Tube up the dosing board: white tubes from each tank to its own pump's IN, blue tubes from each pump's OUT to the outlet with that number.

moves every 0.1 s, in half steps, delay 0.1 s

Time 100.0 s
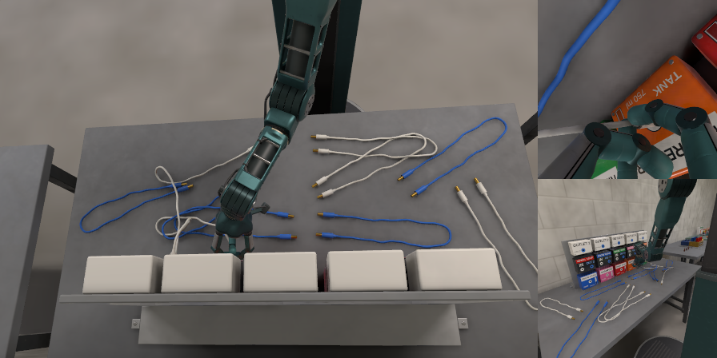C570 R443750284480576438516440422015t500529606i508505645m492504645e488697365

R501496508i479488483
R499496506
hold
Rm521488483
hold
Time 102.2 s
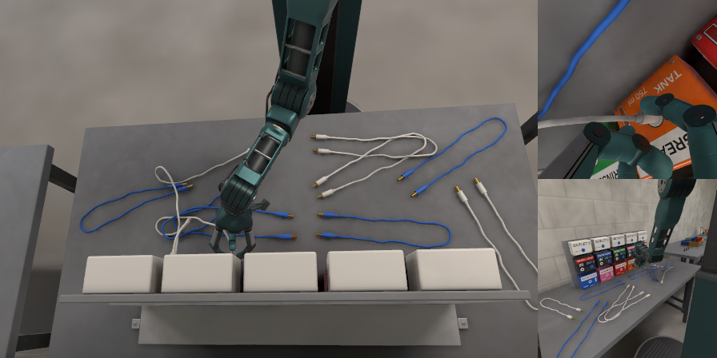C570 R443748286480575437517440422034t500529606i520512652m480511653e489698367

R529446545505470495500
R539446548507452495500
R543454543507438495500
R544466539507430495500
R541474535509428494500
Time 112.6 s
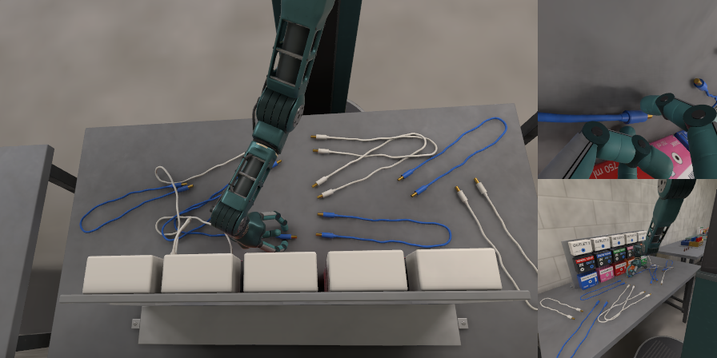C570 R474760296563577498577437497035t500529606i521512653m479512653e481689354

R500500500
Ri491495500m508495500
Ri482489494m518490494
Ri481489493m519489493
Ri480488489m520489490
Ri478488487m520488488
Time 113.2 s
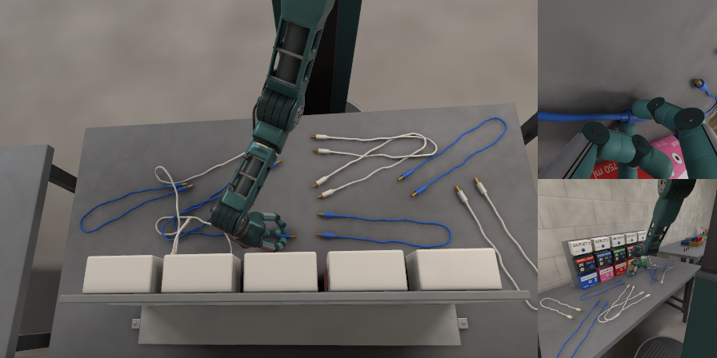C570 R474759296563577498577437497022t500529606i512507652m488507652e481689354

Ri478487486m521488487
hold
hold
hold
hold
R500488500
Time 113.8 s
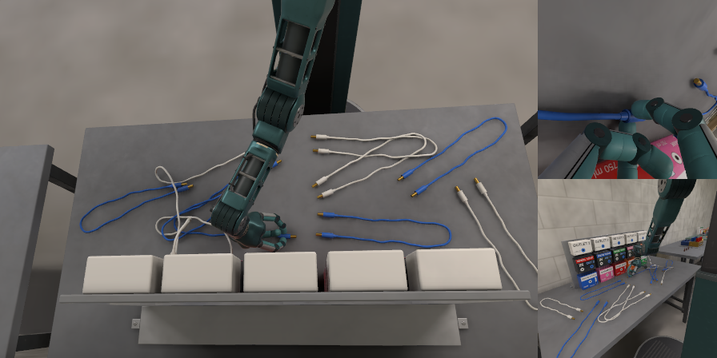C570 R474759296563577498577437498021t500529606i512507652m489506652e481689354

R500470500
R500444500
R500428500
R500432500
R500446500
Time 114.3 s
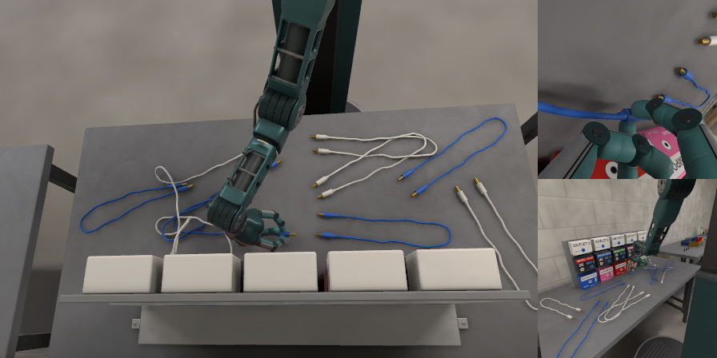C570 R474749296563578498578437497021t500529606i512507652m489506652e482690355

R500470500
hold
hold
hold
R502496524500492500500
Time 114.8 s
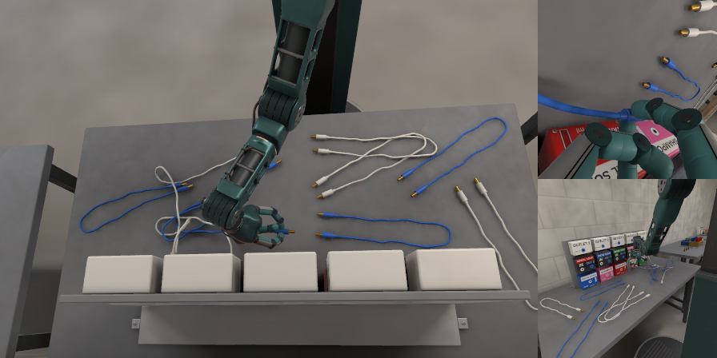C570 R474742296563577498577437497021t500529606i512507652m489506652e482690355

R503494550500482500500
R503492579500472500500
R504490597498466502500
R505494613498460502500
R506504621499458504500
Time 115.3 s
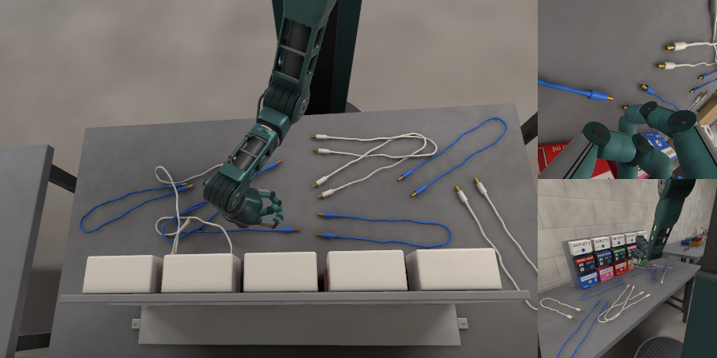C570 R474740311562578509577438511011t500529606i505503649m494503649e485696364

R507526611501462504500
R505550591501470504500
R502566555502482502500
R500572522502492500500
R500562502
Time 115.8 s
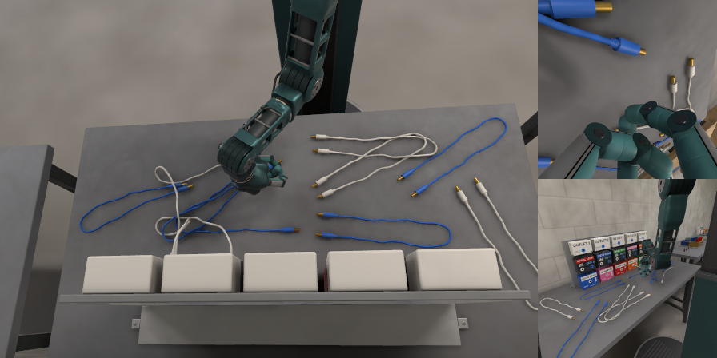C570 R476749336554580525573440533011t500529606i505503649m494503649e493704382

R501548496
R501526496
hold
hold
hold
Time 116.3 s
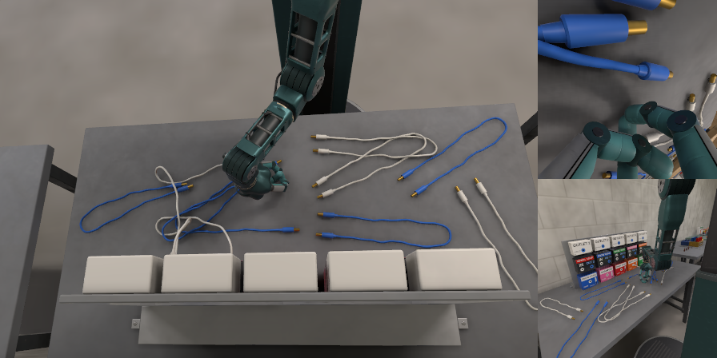C570 R476759336555580526572440534011t500529606i505503649m494503649e494704382

Ri505503502m495503502
Ri515509503m485509503
Rm486508503
Ri510506502
hold
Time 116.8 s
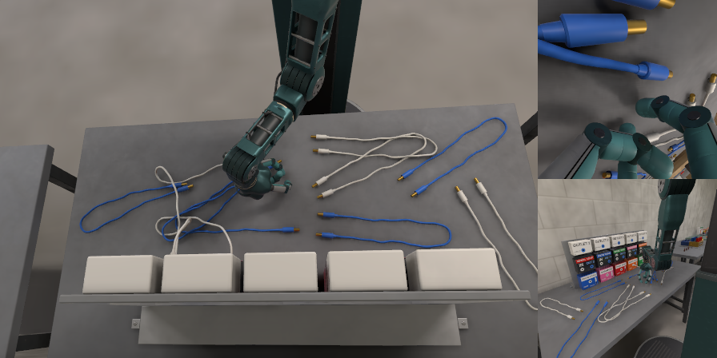C570 R476759336554580526572440534032t500529606i519511652m481511652e494704382

hold
hold
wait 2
R500472500
R499442496500502500500
R498422468498512500500
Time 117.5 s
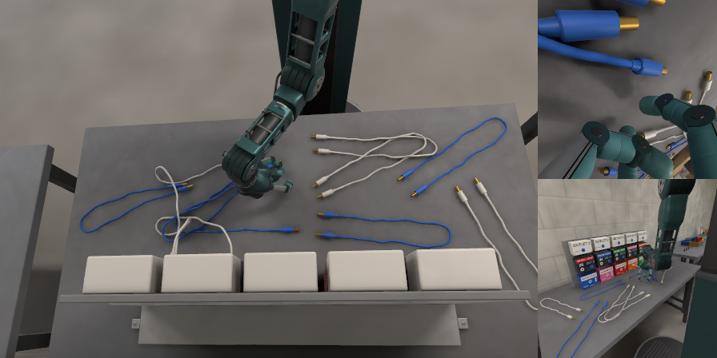C570 R476753336554580526573440533034t500529606i520511652m480512653e493704382

R500418437500522498500
R501424406499532496500
R502440390501538496500
R501466386501540496500
R501492396501538496500
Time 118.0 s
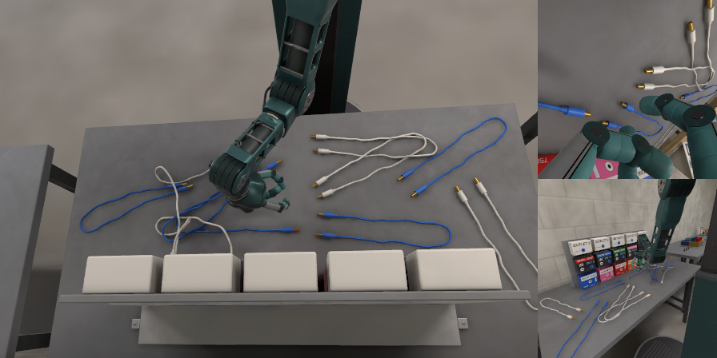C570 R476737316560579511577439515034t500529607i520511652m480512653e488699369

R502516422502530498500
R501532449500520500500
R500542478500510500500
R499542496
R498528502
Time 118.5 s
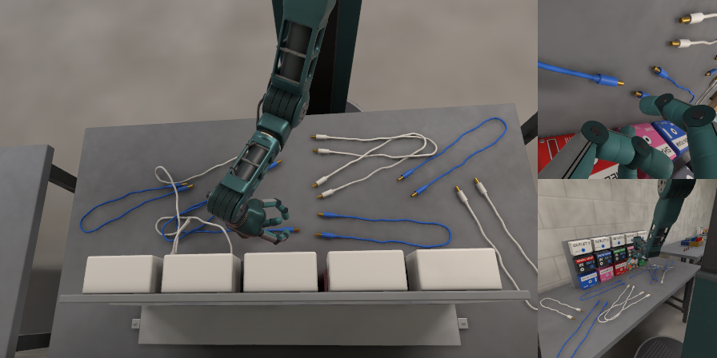C570 R476744301563578501578437499034t500529606i520511652m480512653e484693358

hold
hold
hold
R502524502
R500546502500500498500
R500556502
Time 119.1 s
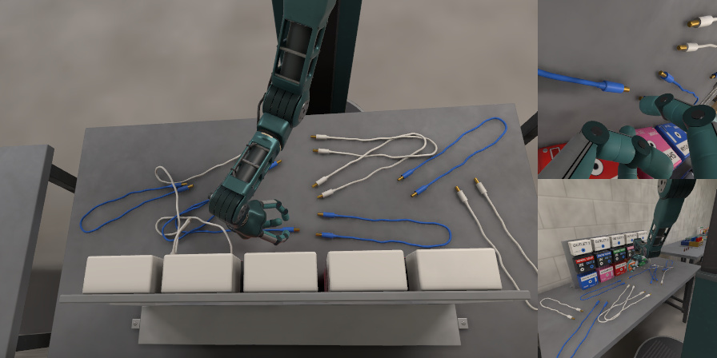C570 R476749301563578500578437500034t500530606i520511652m480512653e484693359

R498550500
R500540500
R500528500
R500514500
hold
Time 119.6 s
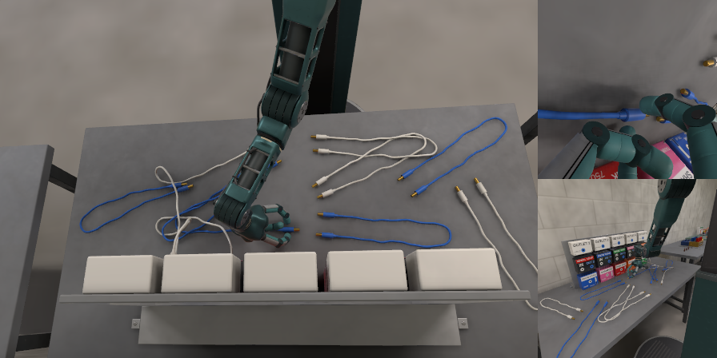C570 R476760301564577500577436500034t500529606i520511652m480512653e483692358

hold
hold
R500500500i491495500m509495500
Ri482490494m518489494
Ri481489493m519489493
Ri480488489m521488489
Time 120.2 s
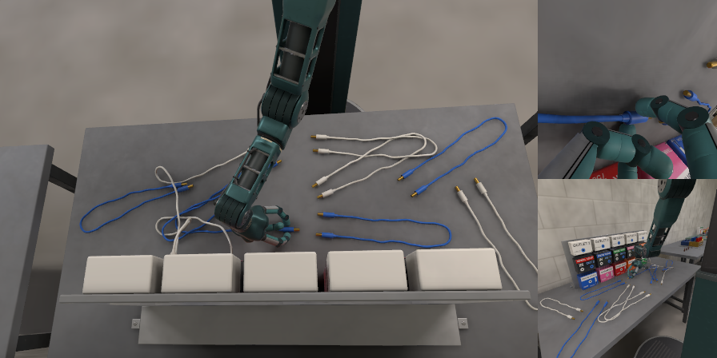C570 R476759301564577500577436500022t500529607i512507652m487507652e483692358

Ri479488487m522487486
Ri479488486m522487485
hold
hold
hold
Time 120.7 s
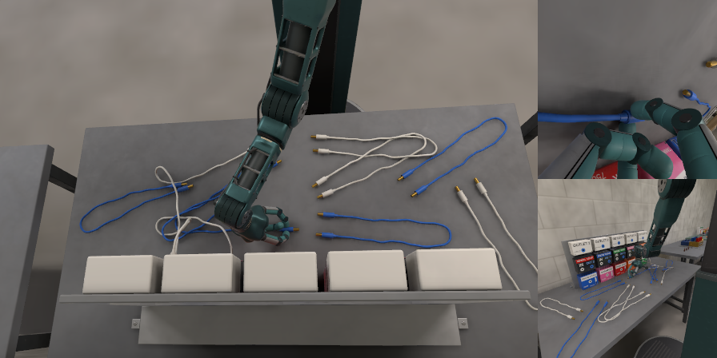C570 R476759301564577500577436500021t500529607i511506652m488507652e483692358

R500488500
R500470500
R500444500
R500428500
R500432500
R500446500
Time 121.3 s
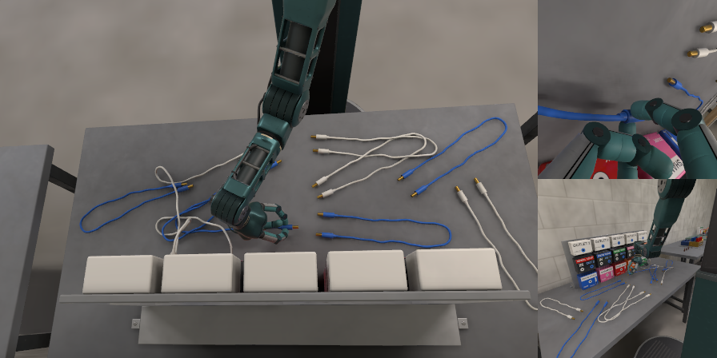C570 R476747301563578500578437500021t500529606i511506652m488507652e484693359

R500470500
hold
hold
hold
R500498522500492500500
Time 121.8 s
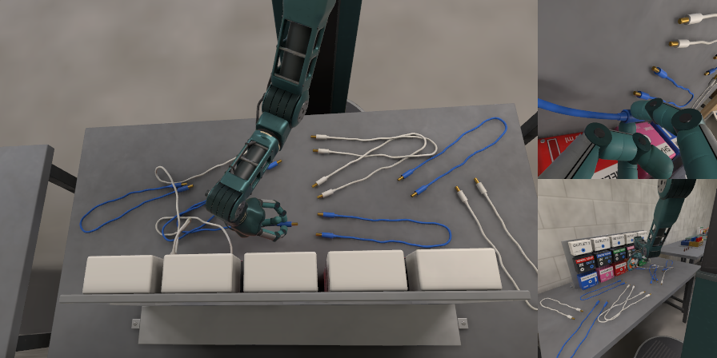C570 R476742301563577500577437500021t500529606i511506652m488507652e484693359

R501494549498482500500
R500492577498472502500
R499492594498466502500
R500500606499460504500
R500510610501460504500
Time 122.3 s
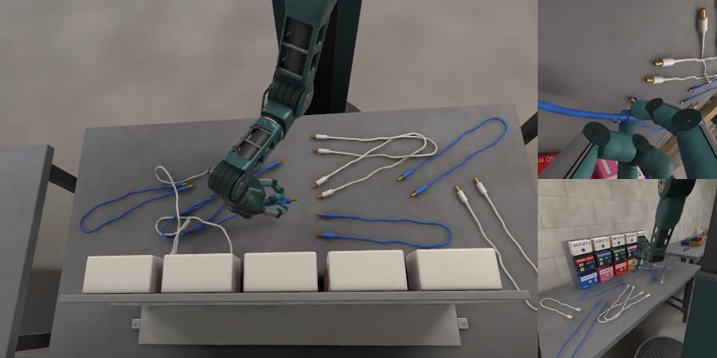C570 R476741321560579514576438520021t500529606i511506652m488507652e488700371

R500532596501466504500
R500552573502474502500
R501564540502484502500
R501564514
R500554498
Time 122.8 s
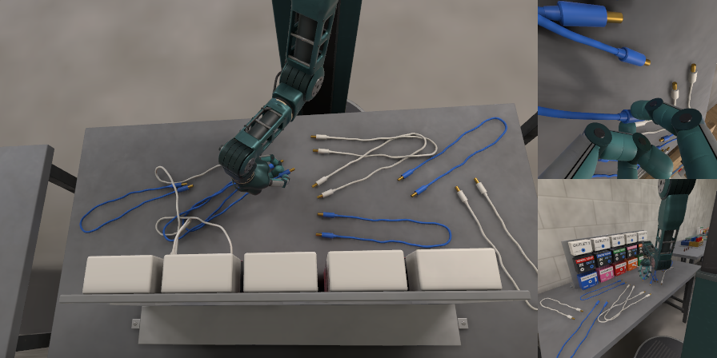C570 R476752337554580526572440534021t500529606i511506652m488507652e493704382

R499542496
R501522496498502500500
hold
R500500500
hold
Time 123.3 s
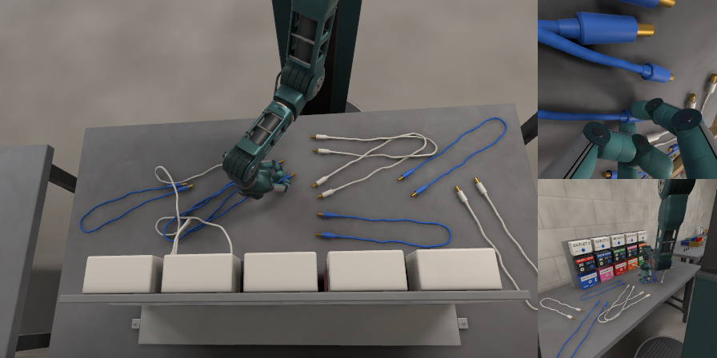C570 R476759336554580526572440534021t500529606i511506652m488507652e494704382

Ri497498497m504498496
Ri512507499m488507499
Ri512507498m488507498
Ri512507497m488507497
Ri505503501m495503501
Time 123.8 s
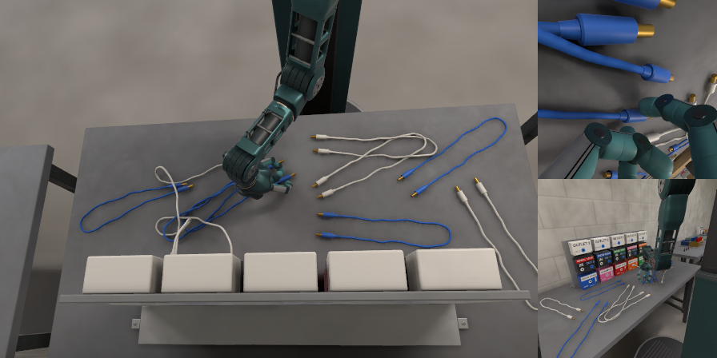C570 R475759336554580525572440534037t500529606i522513649m477513650e494704382

Ri500500502m501499502
Ri497498503m504498503
hold
hold
hold
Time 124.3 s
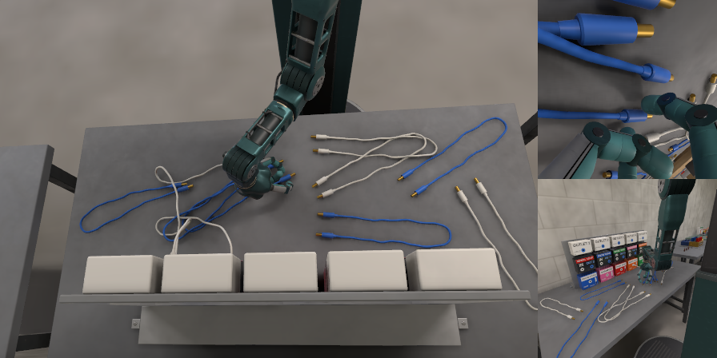C570 R475759336554580526572440534036t500529606i521512652m479512652e494704382

R500472500
R504444499
R519422494494492501500
R543416490490480502500
R574420482484466501500
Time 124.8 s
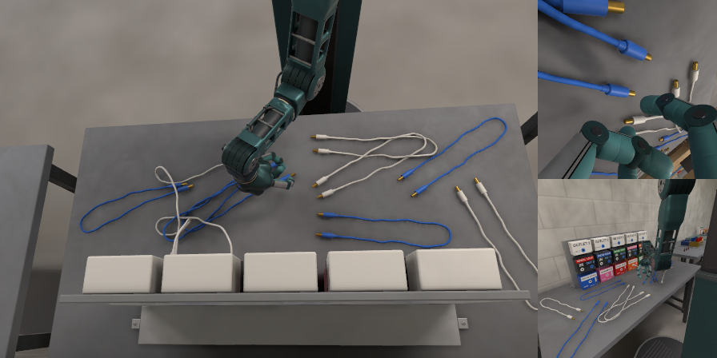C570 R478747336553581525572442538035t500529606i521512652m479512652e494704382

R599432475480456500500
R617448474479448498500
R623462475481446497500
R626472476485446495500
R630476478489446494500
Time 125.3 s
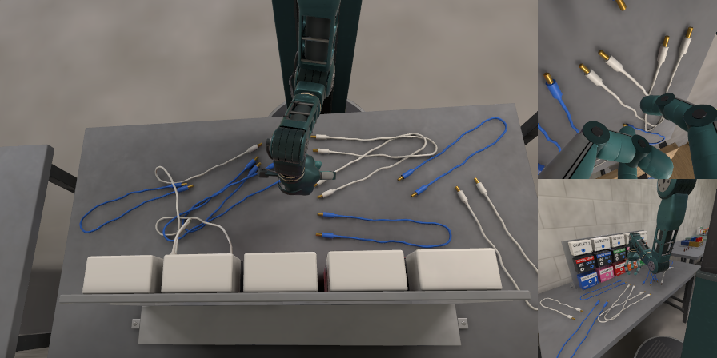C570 R508732329539586532545452575035t500529606i521512652m479512652e503705382

R630480478493448493500
R632482479497450493500
R630482480499454494500
R632480479502458498500
R633478481504460501500
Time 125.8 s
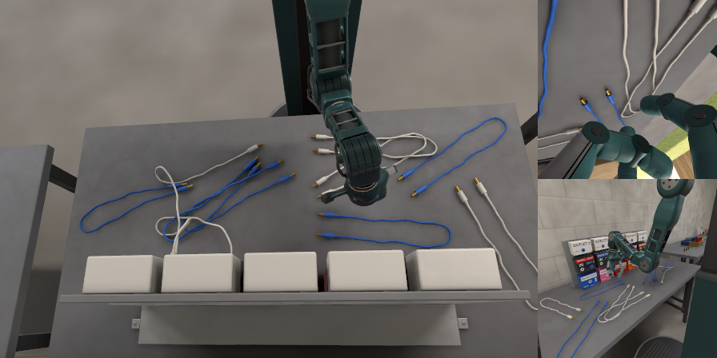C570 R540727325526586544507453588035t500529607i521512652m479512652e513701371

R633476481507462503500
R629472484507466507500
R623470485508470511500
R612468487508474513500
R599466487507478513500
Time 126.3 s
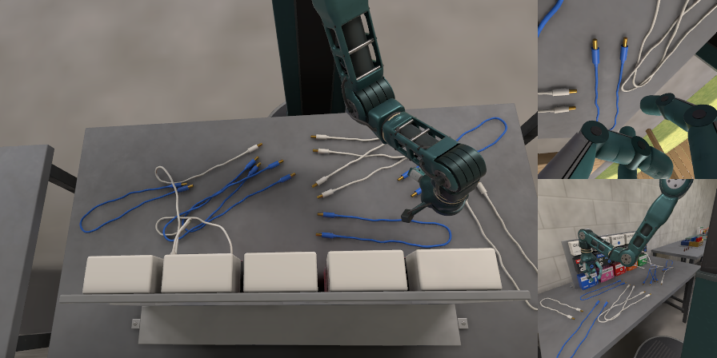C570 R569721321506584554487447584035t500529606i521512652m479512652e530692358

R587464488505480513500
R579466487504482511500
R567468487501482508500
R559472487499484506500
R547476489497486505500
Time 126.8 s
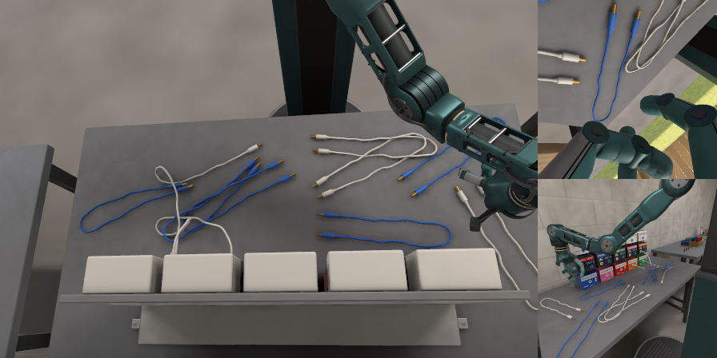C570 R589712318487581557478442578035t500529606i521512652m479512652e549673348

R539478493496488503500
R529482494498490500500
R522486496498492500500
R512494498
R504498499
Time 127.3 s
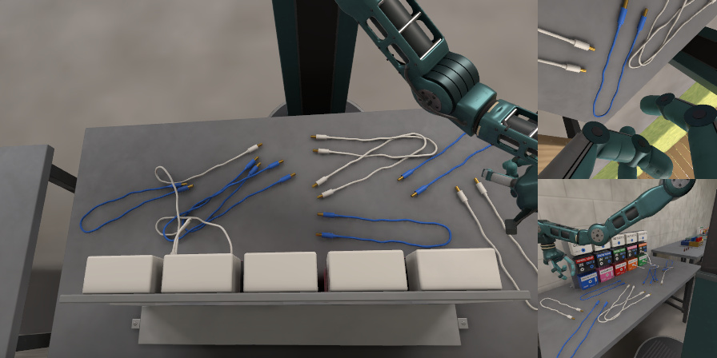C570 R597708317480582554472442577035t500529606i521512652m479512652e559661346

hold
hold
hold
R500506500e500506500
R500518500e500518500
R500532500e500532500
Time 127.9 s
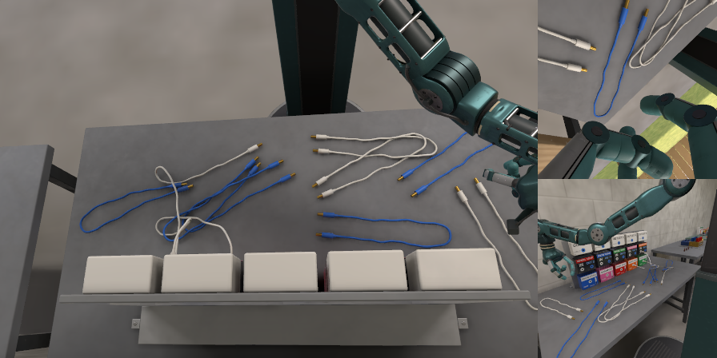C570 R597708316480582554472443577035t500529607i521512652m479512652e559663346

R500544500e500542500
R500554500e500546500
R500554500e498546500
R500546500e500544500
R500542500e500544500
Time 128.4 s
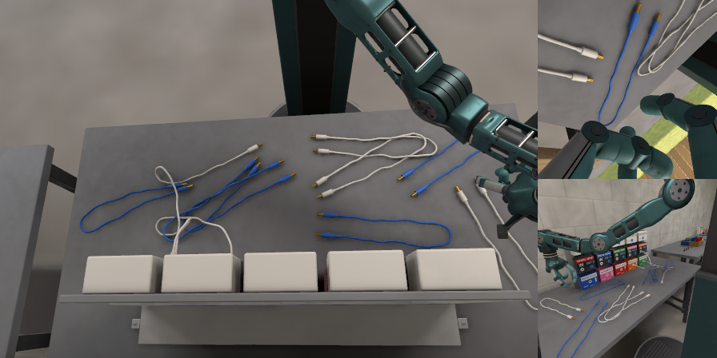C570 R597721316480582554472443577035t500529606i521512652m479512652e558674346

R500542500e500544500
R500542500e500544500
R500544500e500544500
R500546500e500544500
R498544500e500544500
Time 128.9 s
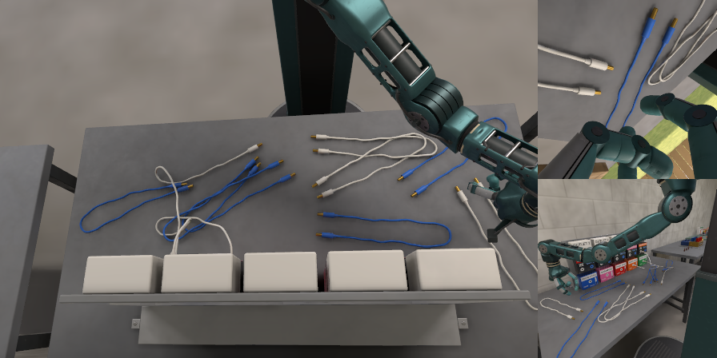C570 R598732316480582554472443577035t500529606i521512652m479512652e559685346

R498542500e500542500
R500536500e500540500
R500538500e500540500
R500538500e500540500
R500532500e500538498
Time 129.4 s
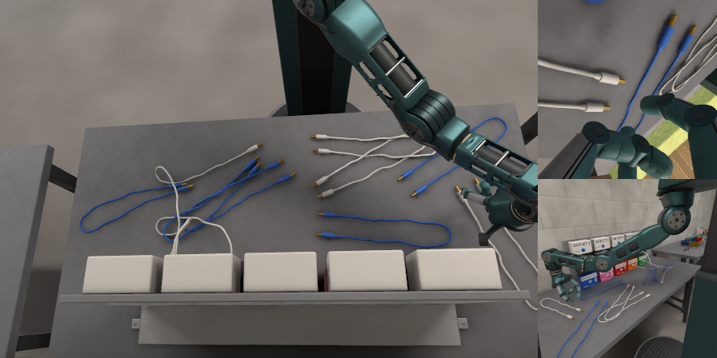C570 R597743316480582554472443577035t500529607i521512652m479512652e558696346

R500518500e502528498
hold
hold
hold
hold
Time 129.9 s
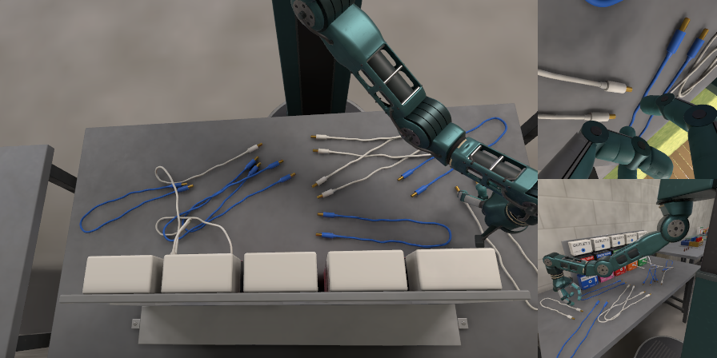C570 R597746316480582554472443577035t500529607i521512652m479512652e559699346

hold
R500524500500498500500
R498544500500494498500
R498554500
R500550500
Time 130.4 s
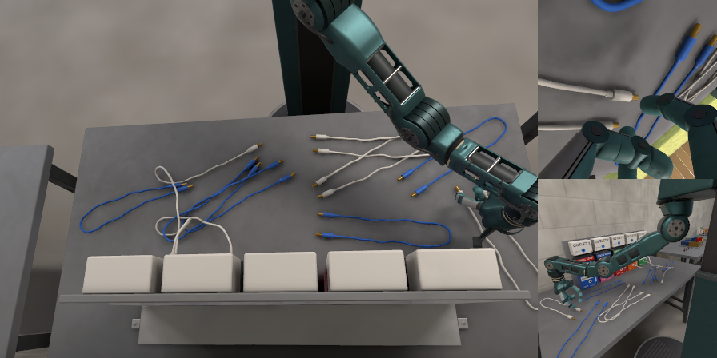C570 R597751316479582553470443576035t500529606i521512652m479512652e558700346

R500542500
R500532500
R500516500
R500506500
hold
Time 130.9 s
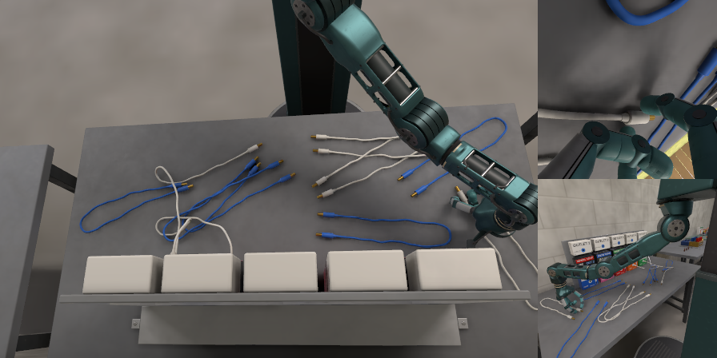C570 R597760316479582553470443576035t500529606i521512652m479512652e558701346

hold
Ri491495500m509495500
Ri482490495m518490495
Ri482489494m519489493
Ri480489490m521488489
Ri479488487m522487486
